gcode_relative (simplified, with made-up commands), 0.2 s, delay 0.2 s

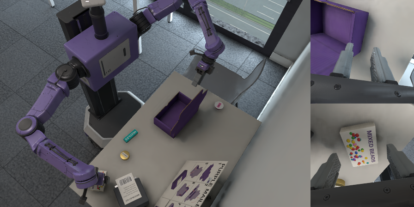R 476 -460 49, -13 16 -98, -79 -62 0, 86. L 499 209 122, 4 -54 -84, -4 84 -54, 34. Base. Camera 868 -528 1230, -34 39 -86, 74 67 1

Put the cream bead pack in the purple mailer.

T1 G91 G1 X0.0 Y-0.1 Z-6.5
